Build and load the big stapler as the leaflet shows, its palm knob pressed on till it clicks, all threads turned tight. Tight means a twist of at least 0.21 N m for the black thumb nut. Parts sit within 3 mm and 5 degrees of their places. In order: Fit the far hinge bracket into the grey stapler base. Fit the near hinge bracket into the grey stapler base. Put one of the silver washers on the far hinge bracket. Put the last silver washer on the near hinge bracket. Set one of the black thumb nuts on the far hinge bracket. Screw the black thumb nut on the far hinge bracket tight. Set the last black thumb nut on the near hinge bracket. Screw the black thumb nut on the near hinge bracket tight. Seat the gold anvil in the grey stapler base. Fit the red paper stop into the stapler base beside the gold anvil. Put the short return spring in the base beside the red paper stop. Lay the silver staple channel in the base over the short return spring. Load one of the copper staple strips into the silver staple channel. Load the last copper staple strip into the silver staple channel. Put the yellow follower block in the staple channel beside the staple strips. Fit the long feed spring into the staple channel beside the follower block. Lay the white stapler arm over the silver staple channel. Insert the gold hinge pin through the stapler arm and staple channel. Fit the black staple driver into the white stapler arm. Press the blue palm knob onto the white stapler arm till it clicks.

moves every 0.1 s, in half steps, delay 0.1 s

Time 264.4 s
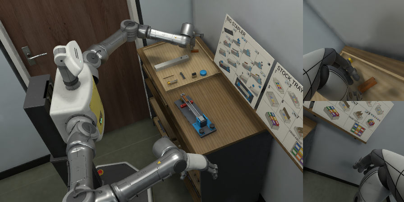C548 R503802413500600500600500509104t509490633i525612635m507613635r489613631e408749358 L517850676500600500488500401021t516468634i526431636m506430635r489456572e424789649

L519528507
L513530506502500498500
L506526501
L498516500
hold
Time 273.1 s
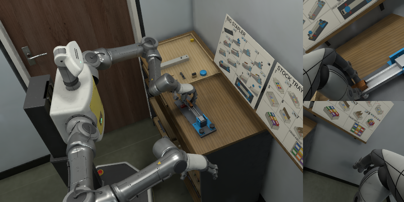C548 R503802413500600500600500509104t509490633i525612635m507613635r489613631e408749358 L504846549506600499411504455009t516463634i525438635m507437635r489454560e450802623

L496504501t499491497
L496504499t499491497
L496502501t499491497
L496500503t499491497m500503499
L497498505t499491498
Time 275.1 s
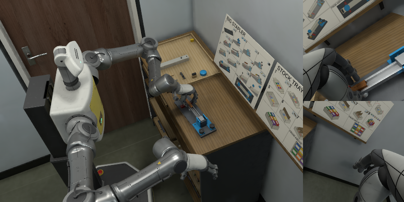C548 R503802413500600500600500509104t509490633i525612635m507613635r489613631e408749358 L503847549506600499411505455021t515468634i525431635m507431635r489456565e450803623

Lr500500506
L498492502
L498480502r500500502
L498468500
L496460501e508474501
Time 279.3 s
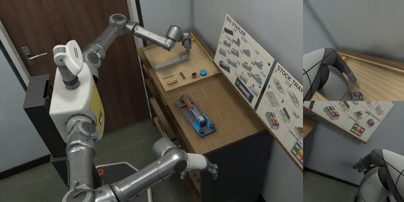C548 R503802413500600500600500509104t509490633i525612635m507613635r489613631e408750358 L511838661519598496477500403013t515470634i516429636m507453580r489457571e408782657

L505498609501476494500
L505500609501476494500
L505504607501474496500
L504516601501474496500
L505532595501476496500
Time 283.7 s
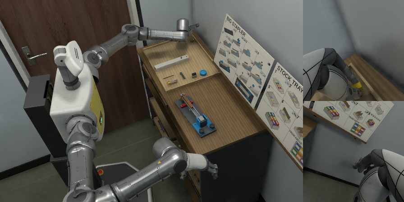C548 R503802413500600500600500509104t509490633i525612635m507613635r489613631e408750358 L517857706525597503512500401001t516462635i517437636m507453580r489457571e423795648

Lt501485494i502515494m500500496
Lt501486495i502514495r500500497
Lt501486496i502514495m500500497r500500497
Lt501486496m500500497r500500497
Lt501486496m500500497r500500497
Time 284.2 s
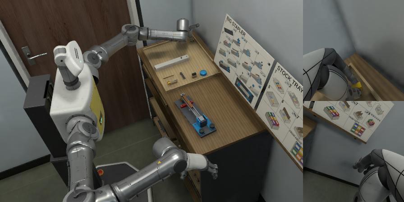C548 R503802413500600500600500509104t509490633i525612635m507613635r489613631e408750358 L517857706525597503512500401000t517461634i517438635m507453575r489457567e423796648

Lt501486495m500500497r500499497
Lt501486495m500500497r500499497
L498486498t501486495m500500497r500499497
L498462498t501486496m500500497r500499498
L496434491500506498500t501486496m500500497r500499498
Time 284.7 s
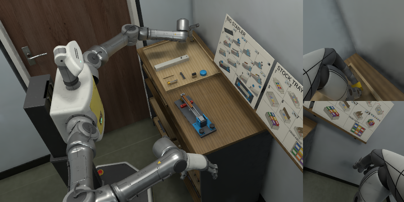C548 R503802413500600500600500509104t509490633i525612635m507613635r489613631e408750358 L517854706525597503512500401000t517461634i517438636m507452570r489455562e422794649

L495414474500512500500t501486496m500499498r500498499
L492414446500520500500t501486495e460448527
L491430416500524500500t501486495m500499499
L489456394498524500500t501486495
L491478384498524500500t501486496
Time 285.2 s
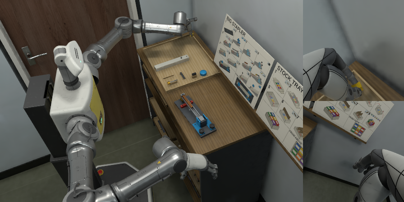C548 R503802413500600500600500509104t509490633i525612635m507613635r489613631e408750358 L516837693526596500497501400001t517461634i517437636m507451568r489453560e411783656

L491494382498526500500t501486496
L491500380498526500500t501486496e485490507
L491500380496526501500t501486495
L491500380496526501500t501486495
L491500380498526500500t501486495
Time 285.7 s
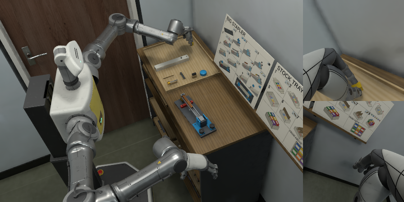C548 R503802413500600500600500509104t509490633i525612635m507613635r489613631e408750358 L514836663526596494476500403001t517461634i517437636m507451568r489453560e406781658

L491500380498526502500t501486495
L493500379498526502500t501486495e513506496
L493500379498526500500t501486496
L493500379498526500500t501486496
L491498380498526500500t501486496
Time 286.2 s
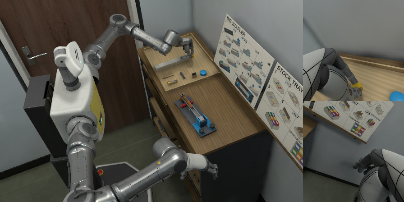C548 R503802413500600500600500509104t509490633i525612635m507613635r489613631e408751358 L512836632523597489455500411001t517461634i517438635m507451568r489453560e410784657

L491500380498526500500t501486495
L491500382498526500500t501486495e539520481
L493498381498526502500t501486495e548520475
L493498381498526500500t500486495e550520473
L491502382498526500500t500486496
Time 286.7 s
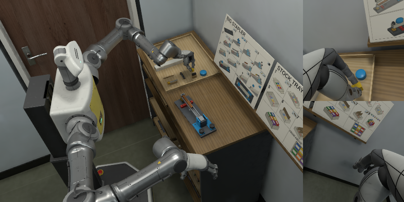C548 R503802413500600500600500509104t509490633i525612635m507613635r489613631e408750358 L510836602520597483436500423001t517461634i517437636m507451568r489453560e420789651

L491498384498526500500t500486496
L491498384498524500500t500486496
L491498382498524500500t500486495
L491498382500526500500t500486495e562522450
L491498384500526500500t500486495e563516446
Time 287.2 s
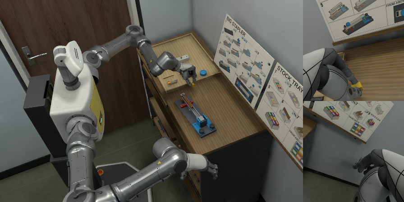C548 R503802413500600500600500509104t509490633i525612635m507613635r489613631e408750358 L508836568515597479419499441001t517461634i517437636m507451568r489453560e435796640

L491500384498526500500t500486495e561518442
L492506386498524500500t500486495e558522439
L493514406498520500500t500486496
L493526438t500486496
L495532470500504500500t500486496
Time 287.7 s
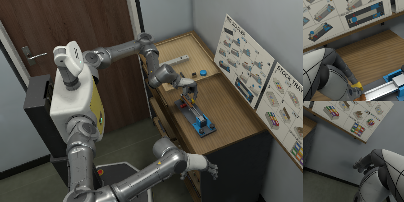C548 R503802413500600500600500509104t509490633i525612635m507613635r489613631e408750358 L506838543510597476410499456001t517461634i517438635m507451568r489453560e447802626

L497528492t500486495
L498518500t500486495
L496508503t500486495
L496502503498500500500t500486495
Lt500486495
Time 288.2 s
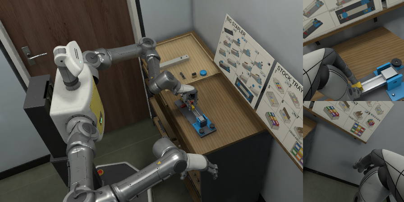C548 R503802413500600500600500509104t509490633i525612635m507613635r489613631e408750358 L506844541510597476410499457001t517461634i517438636m507451568r489453560e447805625

Lt500486495
L500500502t500486496
L501504504t500486496i503515495
L501506506500502500500t500486496
L501506506t500486495
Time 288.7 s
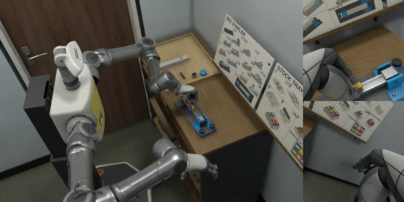C548 R503802413500600500600500509104t509490633i525612635m507613635r489613631e408750358 L506845541510597476410498457001t517461634i518438636m507451568r489453560e447805626

L501504504t500486495
L501502504t500486495
L498502502t500486495
L496504503t500486495
L496506501t500486495
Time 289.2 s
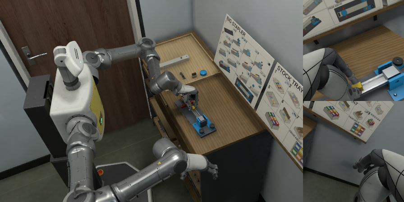C548 R503802413500600500600500509104t509490633i525612635m507613635r489613631e408750358 L507846542510597476410498457001t517461634i518438636m507451568r489453560e446806626

L498506500t500486495
L498504500t500486495
L496502503t500486495
L495500505t500486495
Lt500486495
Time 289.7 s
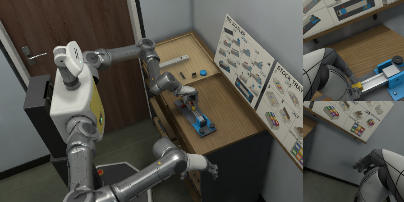C548 R503802413500600500600500509104t509490633i525612635m507613635r489613631e408750358 L507847542510597476410498457001t517462634i518438636m507451568r489453560e446807626

Lt500486496
Lt501486496
Lt501486496
Lt501486495
Lt501486495
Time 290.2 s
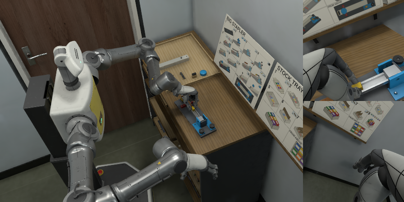C548 R503802413500600500600500509104t509490633i525612635m507613635r489613631e408750358 L507847542510597476410498457001t517462634i518438636m507451568r489453560e446807626

L498500502t501486495
Lt501486495
Lt501486495
Lt501486495
Lt501486496
Lt501489497i501511496
Lt500496499i500504499
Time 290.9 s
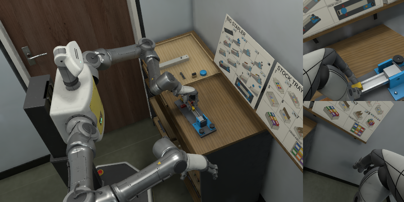C548 R503802413500600500600500509104t509490633i525612635m507613635r489613631e408750358 L507847542510597476410498457001t517462634i518438636m507451568r489453560e445807626

Lt500500499i500499500
hold
Lt500501500i500499500
hold
Lt500503500i500498499
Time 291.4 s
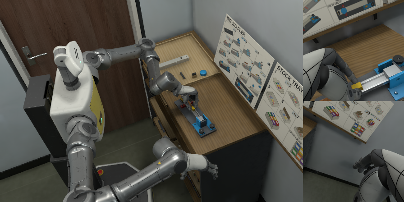C548 R503802413500600500600500509104t509490633i525612635m507613635r489613631e408750358 L507847542510597476410498457004t516464634i518436636m507451568r489453560e445807626

Lt499505500i499494500m500500502r500501503
Li499495500m500503505r500502506
Lt500502500i499497500m500501506r500503507
L498498502m500502505r500502506
Li499500500m499500507r500501504
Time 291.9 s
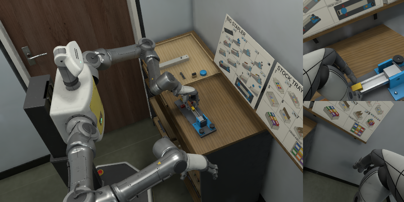C548 R503802413500600500600500509104t509490633i525612635m507613635r489613631e408750358 L507847542510597476410498457010t515468634i517430636m507453573r489456567e445807626

L498496502r500500503
L496486503m500499504
L496474503m500499502
L498464502e510474500
L498462500
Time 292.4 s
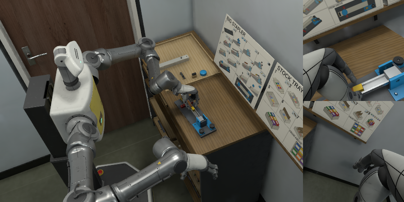C548 R503802413500600500600500509104t509490633i525612635m507613635r489613631e408750358 L506844542510597476410498457010t515468634i516430636m507453580r489456571e446804627

L498472500
hold
hold
hold
Lt500501500i500498500
Lt498509502i499489502
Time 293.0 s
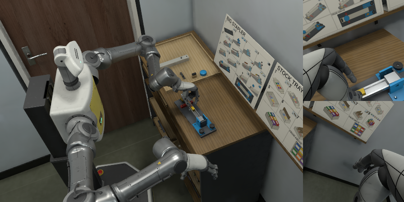C548 R503802413500600500600500509104t509490633i525612635m507613635r489613631e408750358 L507840542510597476410498457011t515468634i516430636m507453580r489456571e447802627

Lt496523503i499474502
Lt495533500i500467499
Lt495531497i501471496
Lt497520496
hold
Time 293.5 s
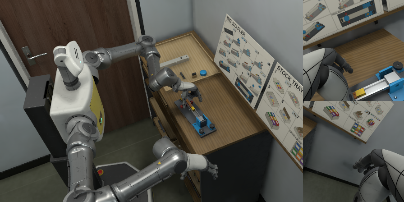C548 R503802413500600500600500509104t509490633i525612635m507613635r489613631e408750358 L507840542510597476410498457066t509505635i516392635m507453580r489456571e447802627

hold
Li500499500
hold
hold
hold
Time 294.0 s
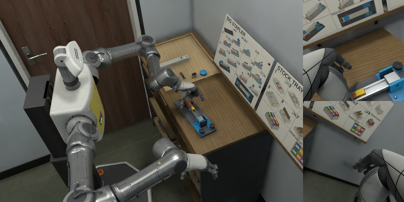C548 R503802413500600500600500509104t509490633i525612635m507613635r489613631e408750358 L507840542510597476410498457074t509510633i516387634m507453580r489456571e447802627

hold
L494492525500500502500t501496501i500501500
L489488551503502504500t501492501i500504501
L484488580507502503500t502490501i500507501
L479494599509502503500t502490500i500509501e439468568
L479498611509504503500t502490499i500510500e428460572
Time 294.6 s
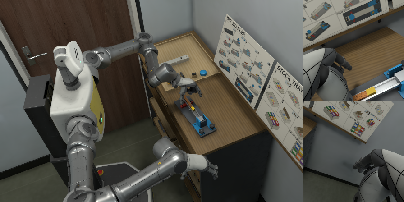C548 R503802413500600500600500509104t509490633i525612635m507613635r489613631e408750358 L505838554508597479409498458061t510501634i517394635m507453580r489456571e438797637

L480498613509504503500t502490496i500510499e423456569
L477500612509504503500t502490493i499510496e423456559
L477498612509504503500t503490491i500510493
L479498611509504504500t502490492i500510490
L479498611509502504500t502490495i501509492
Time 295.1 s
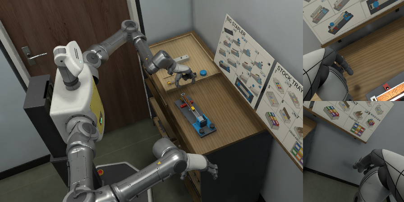C548 R503802413500600500600500509104t509490633i525612635m507613635r489613631e408750358 L500838582505599486408499462035t514483625i516412630m507453580r489456571e417785653

L479500611511502502500t502493498i501509496
L479502609511504502500i501510499
L479510609509504503500t500498500i500505500e431450523
L480524605509502503500t500497500i500505500
L481548589509502503500t500496500i500504500
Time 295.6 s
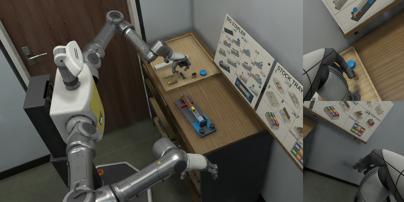C548 R503802413500600500600500509104t509490633i525612635m507613635r489613631e408749358 L495840611501600494407499464020t515475622i517425624m507453580r489456571e399773660

L485568566509504503500
L491566540506502501500t500499500
L495552517t500496499i501505498m500500499r500500499
L496528503502500500500t500499500i500501500m500500501r500500501
Lt500499500i500499500m500500501r500500501
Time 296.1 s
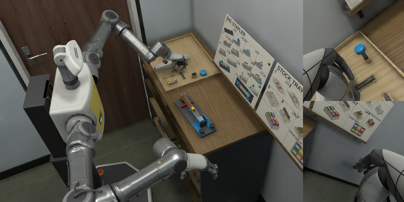C548 R503802413500600500600500509104t509490633i525612635m507613635r489613631e408749358 L492855624500600499406500466012t516470622i518431623m507453580r489456571e395778661

L498500498
hold
hold
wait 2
L500498498
hold
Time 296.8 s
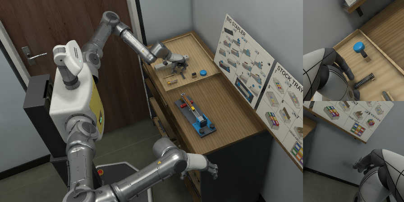C548 R503802413500600500600500509104t509490633i525612635m507613635r489613631e408749358 L492855623500600500406500466013t516470622i518429623m507453581r489456572e395778661

hold
hold
L507502495
L517510491
L520522488
L517530491
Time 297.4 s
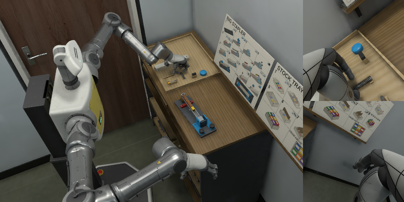C548 R503802413500600500600500509104t509490633i525612635m507613635r489613631e408749358 L496857622500600499406499466013t516470622i518429623m507453581r489456572e399782660

L507528495
L500524500
hold
hold
L498500498
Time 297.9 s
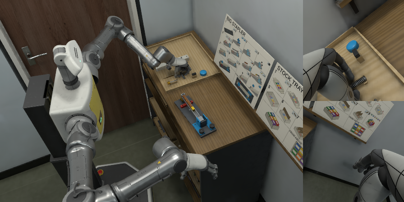C548 R503802413500600500600500509104t509490633i525612635m507613635r489613631e408749358 L497862621500600500406500466013t516470622i518429623m507453581r489456572e400786659

hold
Lt500499500i500501500
Lt501496500i500504500
L498498500
Lt501496500i501504500
Lt501496500i501504500
Lt500496500i500504500
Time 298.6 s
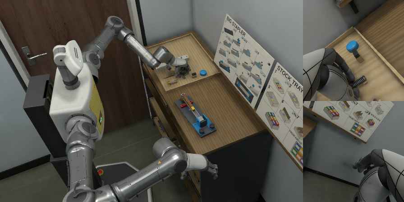C548 R503802413500600500600500509104t509490633i525612635m507613635r489613631e408749358 L497862621500600499406500466006t517466622i519433623m507453580r489456572e400786659

Lt501496500i500504500
Lt501496500i500504500
Lt500501500i500502500
Lt500498499i500502499m500500499r500500499
Lt500496498i500503498m500500496r500500497
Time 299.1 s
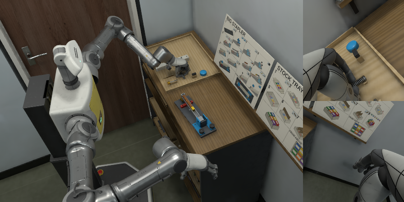C548 R503802413500600500600500509104t509490633i525612635m507613635r489613631e408749358 L497862621500600500406500466002t517463622i519436624m507453580r489456572e400786659

hold
Lt500496499m500500496r500500497
Lm500500497r500500497
Lm500500497r500500497
Lm500500497r500500497
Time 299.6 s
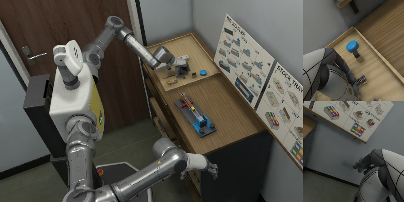C548 R503802413500600500600500509104t509490633i525612635m507613635r489613631e408749358 L497862621500600500406500466001t518462622i519437623m507453575r489456567e400786659

hold
Lt500497499r500499498
hold
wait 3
L498492500
L498486500
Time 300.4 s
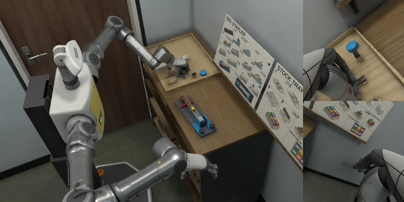C548 R503802413500600500600500509104t509490633i525612635m507613635r489613631e408749358 L497862621500600500406500466001t518462622i519437623m507453572r489455564e400786659

L500478500
L498470498m500499499r500499500
L499448496502498500500t500498500i500502500e506470501
L503426491e510460500
Re502506500 L512410474502498502500e524462496
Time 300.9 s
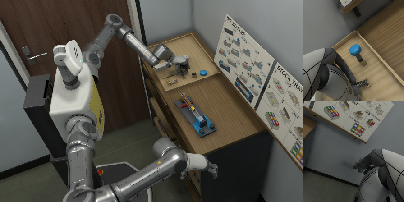C548 R503802413500600500600500509104t509490633i525612635m507613635r489613631e408749358 L497853621500600500406500465000t518461622i519437623m507452571r489455564e400779660

L520408456502498502500t500497499i501503499e543476490
L534424429502498502500t500497499e567498480
L543448409502498502500t500497499
L547474398505498503500t500497499
L546488394505496503500t500497499i500503499
